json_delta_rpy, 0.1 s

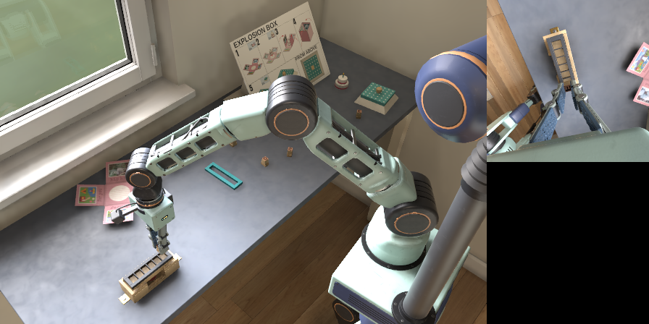R 506 314 111, 1 0 -100, 99 -11 1, 15. Base. Camera -90 722 1108, 44 -55 -71, -78 -62 0

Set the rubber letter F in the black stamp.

{"arm": {"position": {"x": 0.0, "y": 0.1, "z": -4.0}, "grip": 0.00}}
